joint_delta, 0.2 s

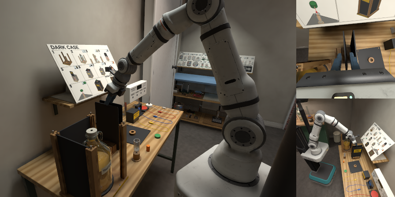R joints -19 21 109 10 20 -15, 619 209 294, 45 22 -86, 44 -90 0, 24. Torso joints 508. Base. Camera -82 525 586, 73 -60 -34, -62 -78 4

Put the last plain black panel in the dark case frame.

R495530491496475505500 B500500500
